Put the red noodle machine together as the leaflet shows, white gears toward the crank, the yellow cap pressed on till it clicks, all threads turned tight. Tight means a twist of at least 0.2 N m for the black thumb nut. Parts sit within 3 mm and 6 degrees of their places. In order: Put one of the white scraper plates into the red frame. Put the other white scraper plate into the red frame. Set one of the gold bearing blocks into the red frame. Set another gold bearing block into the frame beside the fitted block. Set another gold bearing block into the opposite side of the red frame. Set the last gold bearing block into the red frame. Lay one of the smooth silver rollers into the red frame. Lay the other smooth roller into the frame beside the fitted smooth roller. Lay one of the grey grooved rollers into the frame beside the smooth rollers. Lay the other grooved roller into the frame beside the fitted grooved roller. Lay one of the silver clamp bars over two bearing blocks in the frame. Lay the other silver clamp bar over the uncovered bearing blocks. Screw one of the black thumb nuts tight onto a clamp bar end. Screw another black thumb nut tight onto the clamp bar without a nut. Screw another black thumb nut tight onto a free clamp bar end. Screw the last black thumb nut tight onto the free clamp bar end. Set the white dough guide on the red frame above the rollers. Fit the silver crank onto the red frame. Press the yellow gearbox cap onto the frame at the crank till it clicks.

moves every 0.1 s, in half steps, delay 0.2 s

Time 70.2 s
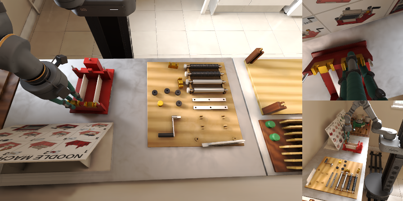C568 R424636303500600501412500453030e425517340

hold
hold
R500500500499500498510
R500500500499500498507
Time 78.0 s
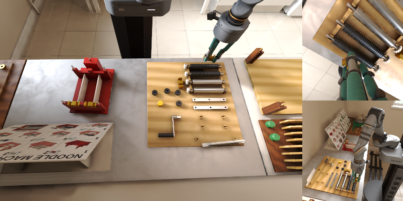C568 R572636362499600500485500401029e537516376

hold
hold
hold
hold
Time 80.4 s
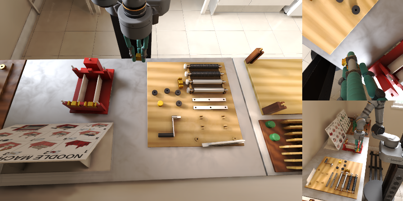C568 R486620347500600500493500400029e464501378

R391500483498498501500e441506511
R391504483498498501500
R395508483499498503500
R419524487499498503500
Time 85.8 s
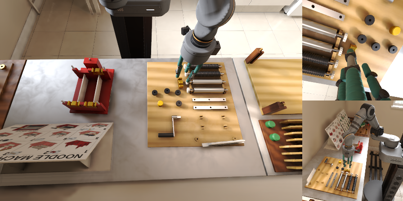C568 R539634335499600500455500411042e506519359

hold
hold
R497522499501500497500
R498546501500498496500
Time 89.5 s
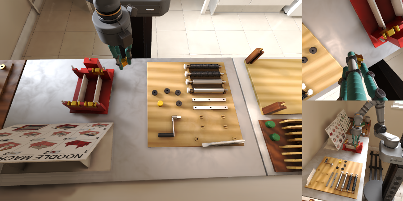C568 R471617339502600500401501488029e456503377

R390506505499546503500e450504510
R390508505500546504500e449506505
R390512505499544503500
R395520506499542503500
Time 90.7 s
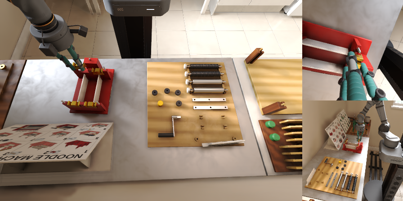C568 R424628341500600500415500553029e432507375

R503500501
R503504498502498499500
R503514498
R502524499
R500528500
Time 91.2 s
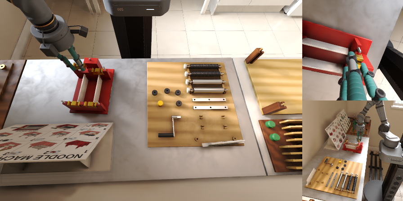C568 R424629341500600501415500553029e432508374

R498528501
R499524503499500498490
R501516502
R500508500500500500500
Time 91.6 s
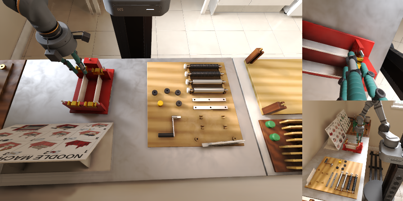C568 R424635341500600501415500553030e431510369

R500502500
hold
hold
hold
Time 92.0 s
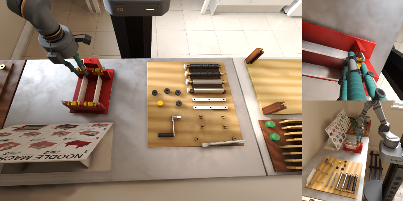C568 R424637341501600501415500553029e430512367

hold
R500500500500500500510
R500500500500500500505
hold
hold
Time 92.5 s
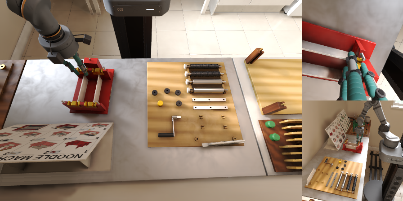C568 R424637341500600501415500552031e430512368

hold
R502500499
R502488499
R502464499
R518448498500496500509
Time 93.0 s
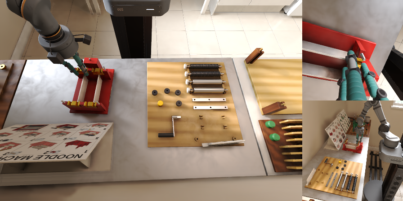C568 R424637341501600501415500552034e430512367

R545446496500490500500
R574456494502486499509
R594474492500480500500
R604488490500478500500
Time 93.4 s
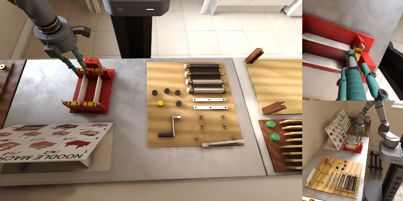C568 R429627340501600500413500549042e434507374

R610496491502476499500
R610498491502476499500
R610500491499476498500
R610500491499476498500
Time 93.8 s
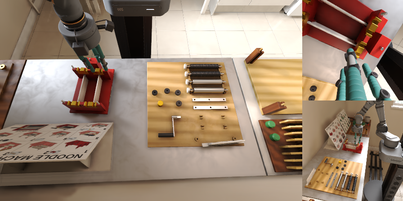C568 R451624338500600501406500535044e447504375

R611500490501476497500
R610500488501476497500
R610500488499476498500
R610500491499476498500
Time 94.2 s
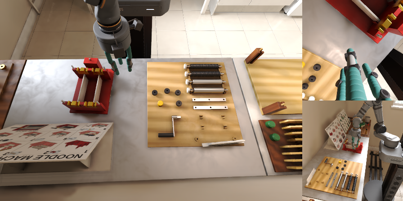C568 R475623336500600501401500517044e460505370

R610500491500476500500e564514482
R611500490499476498500e564520482
R610502491499476498500
R610502491499476498500
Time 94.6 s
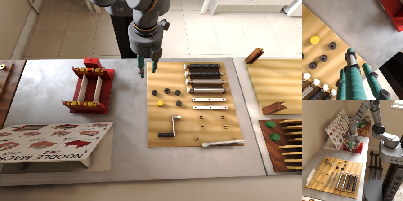C568 R499623334500600501400500498044e475507366

R610500488499478498500
R610500488501476497500
R609500489499476498500
R610502491499476498500
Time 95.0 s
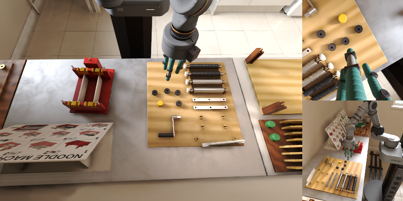C568 R524624332500600500402500481044e491511362

R610504491499476498500
R606508489499478498500
R602516491499478498500
R589532492499480498500
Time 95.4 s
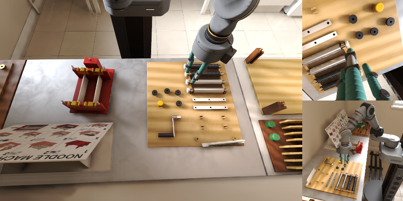C568 R548624330500600501407500463044e509518358

R569552493497484499500
R542554495
R515536498498498497500
R501516497
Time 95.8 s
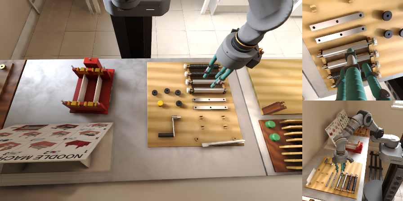C568 R568631329499600501414500449044e525528356

R497506499
R500502500500500500500
R500500500
hold
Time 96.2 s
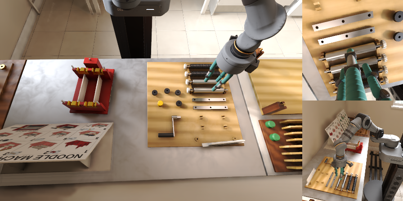C568 R570636328500600500414500449045e528531355

R497512499
R500534500501500502500
R502550499499502503500
R502552499
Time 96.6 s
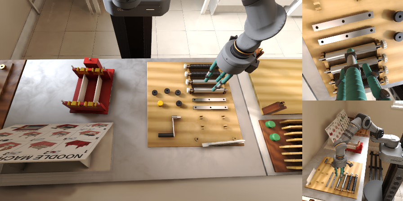C568 R570637328500600500414500449044e528532355

R500542500
R498530501
R500518500
hold
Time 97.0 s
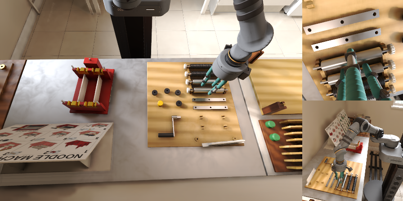C568 R570647328498600500414499449044e532538353

hold
R500498500500500500486
hold
hold
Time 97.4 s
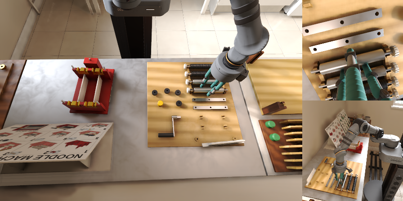C568 R570650328499600500414499449045e532539353

hold
hold
R500500500500500500492
hold
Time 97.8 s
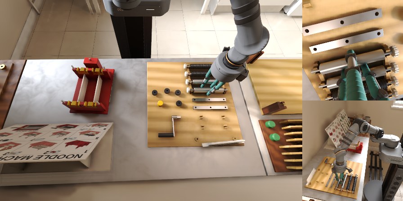C568 R570650328499600500414499449037e532539353

hold
R500478500
R497454499
R486434500500504500500
R469426500500510500500
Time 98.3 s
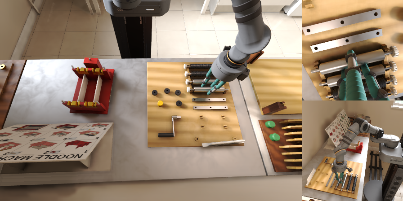C568 R570647328499600500414499449037e532538353

R450428498500516500500
R434438496500522500500
R420456496503526501500
R409472497503530501500
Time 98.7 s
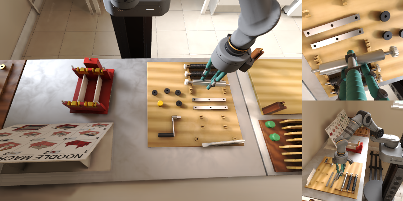C568 R562632328500600499410499457037e523527355

R402484497501532502500
R399490497500534500500
R399492497500534500500
R396494496501534502500
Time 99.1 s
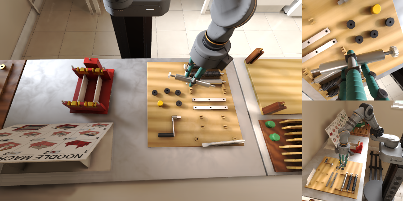C568 R541626327500600500402500479037e507518357

R396494496501534502500
R396494496501534502500e425486509
R395492497501534502500
R395492497500534500500
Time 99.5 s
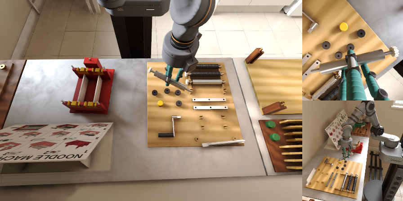C568 R519625326500600500400500506037e491513358

R396494496500534500500
R398494495501534502500
R398492495501534502500
R396492496501534502500
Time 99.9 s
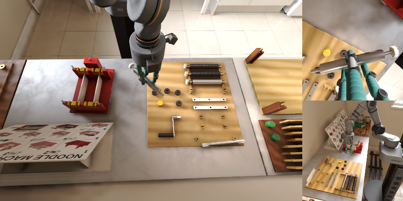C568 R496624325501600500405501531037e475509360

R395494497501534502500
R396494496500532500500
R396494496500532500500
R396494496501534502500
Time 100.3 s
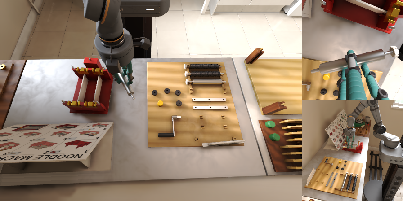C568 R473623324501600501416500555037e461508363

R396492496501534502500
R396492496499534503500
R396492496499534503500
R401494495500532500500
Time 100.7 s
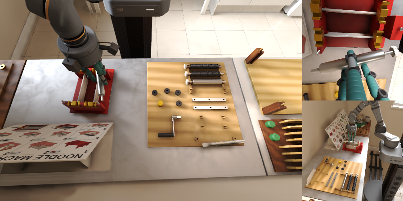C568 R453622323501600501431500572037e449507365

R424508495500524500500
R451522497499516503500
R478524499499508503500
R496518500
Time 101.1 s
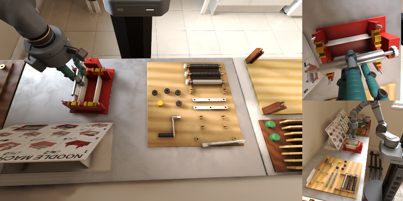C568 R431622322502600501451500587037e438509365

R500508500
hold
hold
R503500501
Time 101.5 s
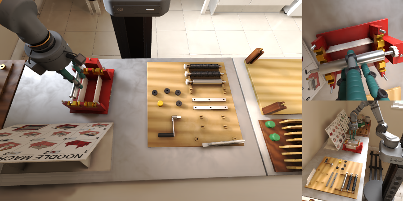C568 R429626322501600501452500588037e436511362

R503504501502502499500
R503512501
R501520502
R501524502
R500522500
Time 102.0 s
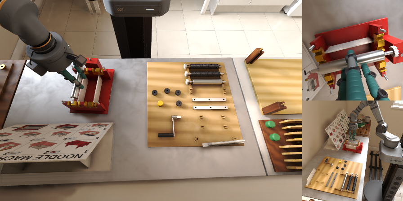C568 R429627322502600501453500588037e436512361

R500522500
R500522500
R500518500
R501512502
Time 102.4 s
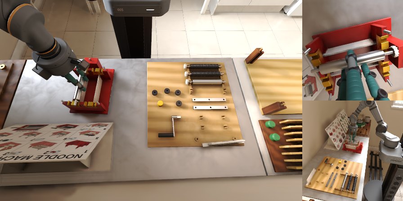C568 R429633322502600501453499588037e435514358

hold
hold
R500498500
hold
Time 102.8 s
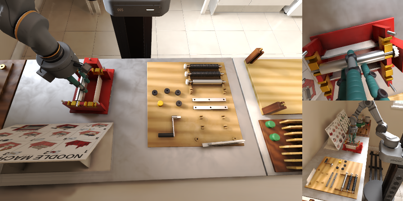C568 R430636322502600501453500588037e435515356

R500500500500500500510
R500500500500500500506
hold
hold
R500496500
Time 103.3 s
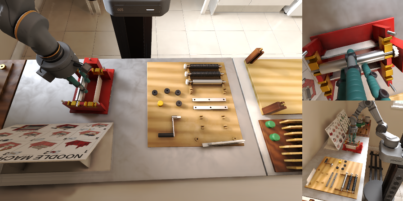C568 R430636322502600501453500588043e435515356

R500478500
R504460500500498500500
R521460503500492500500
R544472506501486502500
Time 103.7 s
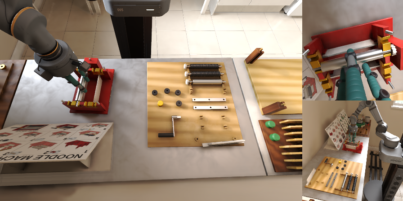C568 R430632322502600501453500588043e435514357

R574486509501476502500
R597498508500468500500e547492508
R606502512499466498500
R604502516499466498500
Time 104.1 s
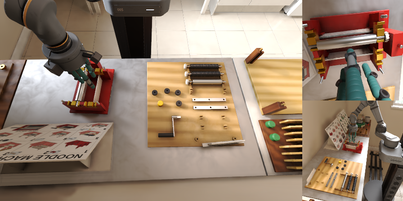C568 R442627323501600501441499581043e442510361

R604502513500464500500
R606504512502464499500
R607504514501466497500
R606502515499466498500
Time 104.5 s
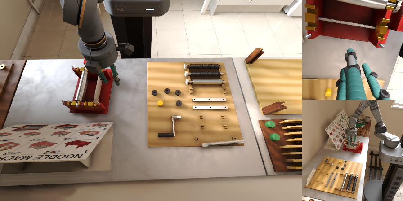C568 R465628326500600501421499562043e454509362

R604502513499466498500
R606502512501466497500
R606502512502464499500
R604502513500464500500
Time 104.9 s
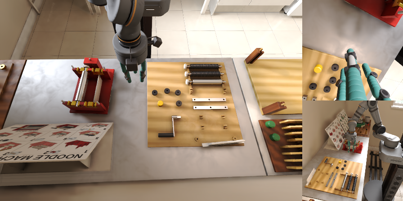C568 R488629330500600500408500539043e468509361

R606504512499466498500
R606504512499466498500
R604504513499464498500
R604502513499464498500
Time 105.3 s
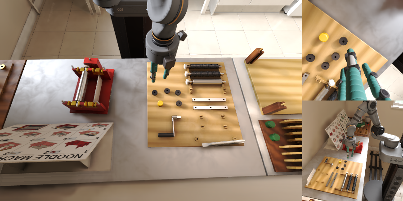C568 R512629332500600501401500513043e484511360

R604502513500466500500
R606502512500466500500
R606504512501466497500
R604504513499466498500
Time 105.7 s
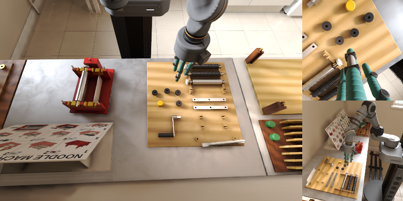C568 R535630335499600500401499486043e500514360

R604502513499464498500
R604504513499466498500
R586514510499472498500
R564524508499478498500
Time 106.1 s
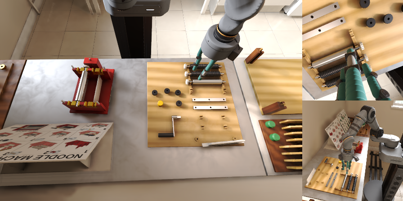C568 R558630338500600501408500460043e516520361

R534524502499488498500
R510518501
R499508498
hold
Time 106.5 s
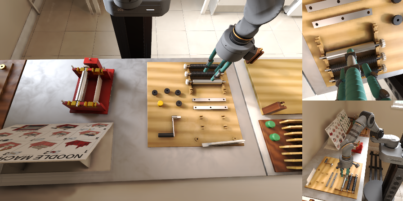C568 R570635340499600500414499448043e528526361

hold
hold
R500524500
R500548500501502502500
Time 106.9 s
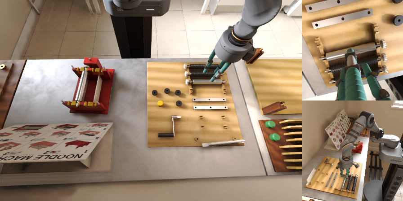C568 R570635340500600500414500449043e528527361

R500554500
R500548500
R498536501
R498524501
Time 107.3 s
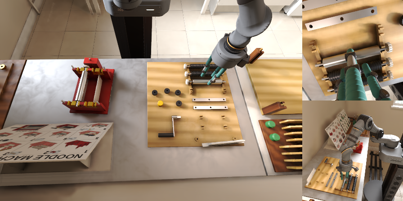C568 R570645340499600501414499449043e531531359

R500512500
hold
hold
R500498500500500500487
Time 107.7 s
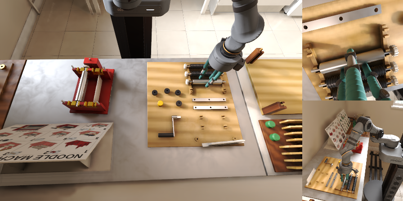C568 R570649340499600500414499449043e533535358

hold
hold
hold
hold
